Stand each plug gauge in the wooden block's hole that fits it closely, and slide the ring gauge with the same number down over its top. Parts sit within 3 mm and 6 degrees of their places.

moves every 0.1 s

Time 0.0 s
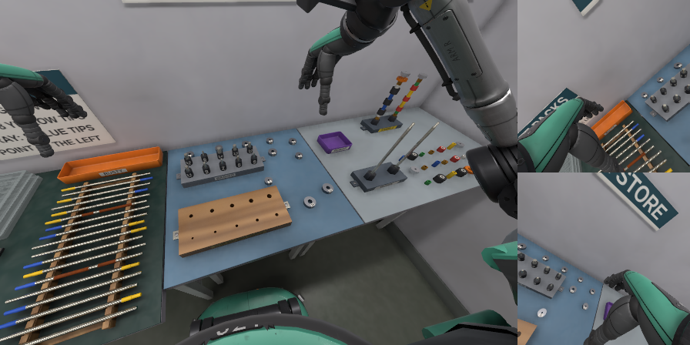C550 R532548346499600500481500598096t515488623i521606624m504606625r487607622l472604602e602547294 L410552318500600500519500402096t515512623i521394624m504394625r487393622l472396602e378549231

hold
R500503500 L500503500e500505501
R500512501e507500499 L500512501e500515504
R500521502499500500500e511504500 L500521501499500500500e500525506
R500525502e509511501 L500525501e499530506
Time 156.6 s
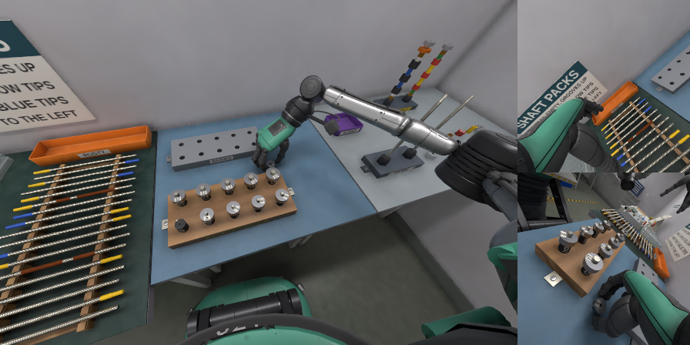C554 R513602332500600498411499454031t515523625i524569626m506569626r490540566l478539560e597553294 L392544292500600500518500402096t515512623i521394624m504394625r487393622l472396602e379556211

Rt500511499i500492499m500494499
Rt500500499i500496499
Rt501504498i499495498m500498498r500500499l500500499
Rt502508498i499493498m500496498r500500497l501500497
Rt502512497i499493498m500495498
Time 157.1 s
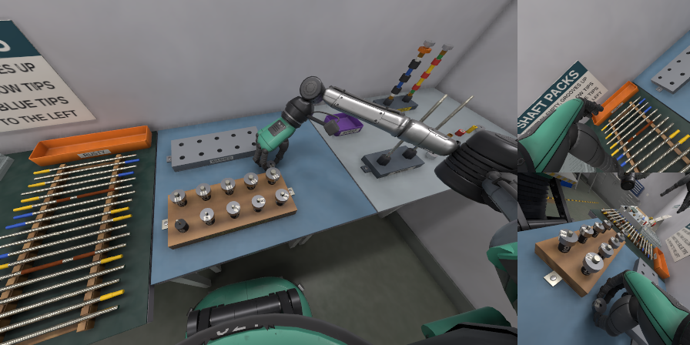C554 R513602332500600499411499454022t515527624i524564626m506563625r490540565l478539558e597553294 L392544292500600500518500402096t515512623i521394624m504394625r487393622l472396602e379556211

R501498500m500496499r500500497l501501497
R501491500i499492498r500500497
R500482500l501500498
R499469500r500500497l500500498
R499458499
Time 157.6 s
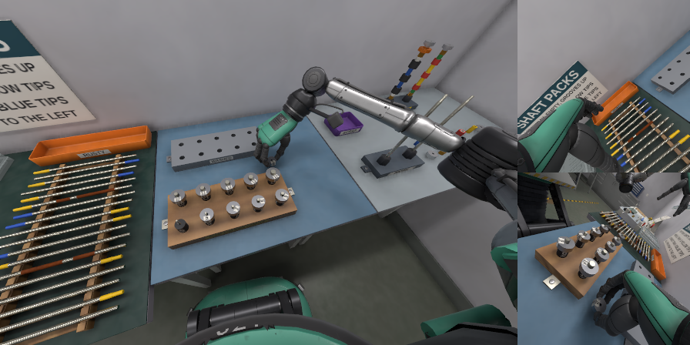C554 R513596332500600499411499454020t515528624i525564626m506562625r490540560l479540555e597551295 L392544292500600500518500402096t515512623i521394624m504394625r487393622l472396602e379556211

R497450497r500501497l500500498e500482505
R492451492e499482506
R481465480r500501498l500501498e496488506
R469482469e492496506
R463493463e489500507
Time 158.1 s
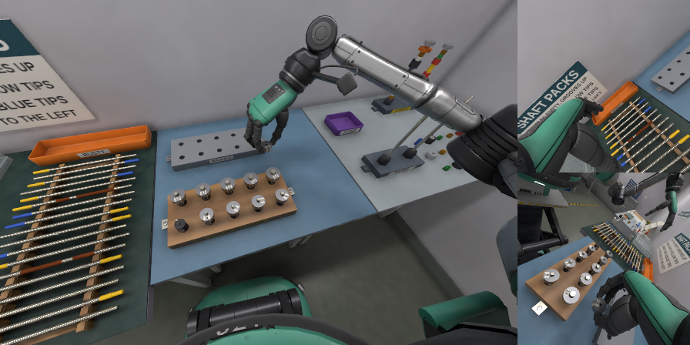C554 R506576325500600499411500454020t515528624i525564626m506562625r490541557l478541552e595544297 L392544292500600500518500402096t515512623i521394624m504394625r487393622l472396602e379556211

R461498462r500501499l500501499e486502508
R462500461499500501500e484503509
R462499462e481502509
R462500461e478502510
R462499461
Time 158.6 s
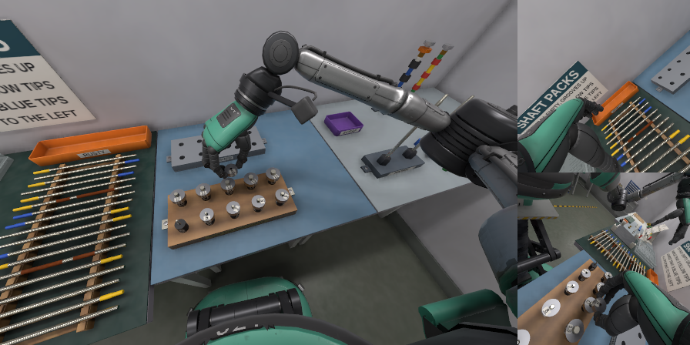C554 R486576305500600498411499454020t515528624i525564626m506562625r490542556l478542551e586545302 L392544292500600500518500402096t515512623i521394624m504394625r487393622l472396602e379556211

R462500461
R462500462
R463503463
R466506465
R475512474e477502504
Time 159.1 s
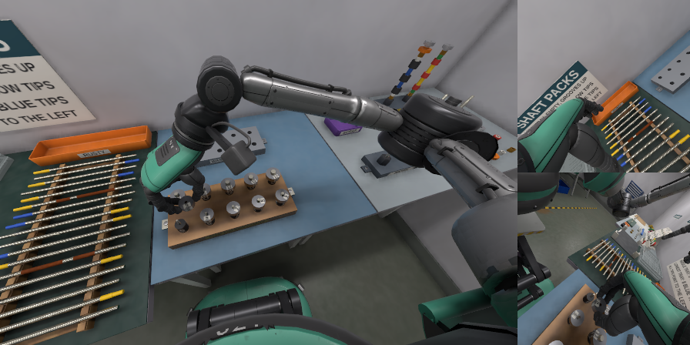C554 R467577285500600498411499454020t515528624i525564626m506562625r490542556l478542551e569546307 L392544292500600500518500402096t515512623i521394624m504394625r487393622l472396602e379556211

R485515485
R494511494
hold
hold
hold
